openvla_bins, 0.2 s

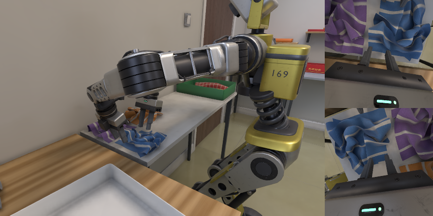R -76 76 857, -19 98 10, -80 -21 57, 33. L -163 113 765, 21 79 58, 79 22 -58, 38. Base. Camera 413, 1 -94 -35

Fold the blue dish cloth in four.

127 129 131 128 130 119 85 126 127 124 128 128 128 101 128 128 128
